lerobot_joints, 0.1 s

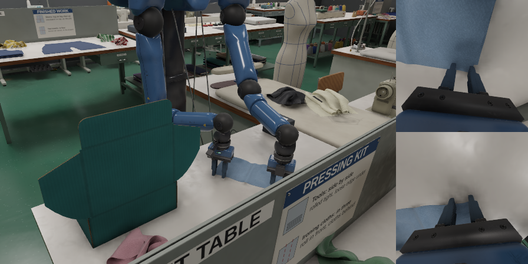R joints -20 -1 105 -2 -103 -102, 410 -102 14, 2 -3 -100, -85 -53 0, 31. L joints -20 36 52 2 -86 -39, 608 21 14, 2 -4 -100, 85 52 0, 30. Torso joints 698. Base. Camera 1158 -789 724, -70 54 -46, 60 80 3
{"right_j1.pos": -20.2, "right_j2.pos": -1.0, "right_j3.pos": 104.6, "right_j4.pos": -2.0, "right_j5.pos": -103.1, "right_j6.pos": -102.1, "right_grip.pos": 33, "left_j1.pos": -19.6, "left_j2.pos": 35.5, "left_j3.pos": 51.9, "left_j4.pos": 1.6, "left_j5.pos": -85.6, "left_j6.pos": -39.1, "left_grip.pos": 32, "t1.pos": 698.2, "forward.pos": 0.0, "left.pos": 0.0, "turn_left.pos": 0.0}

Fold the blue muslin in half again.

{"right_j1.pos": -20.2, "right_j2.pos": -0.8, "right_j3.pos": 104.2, "right_j4.pos": -2.0, "right_j5.pos": -103.0, "right_j6.pos": -102.1, "right_grip.pos": 27, "left_j1.pos": -19.7, "left_j2.pos": 35.4, "left_j3.pos": 51.9, "left_j4.pos": 1.6, "left_j5.pos": -85.6, "left_j6.pos": -39.0, "left_grip.pos": 27, "t1.pos": 697.8, "forward.pos": 0.0, "left.pos": -0.2, "turn_left.pos": 0.0}
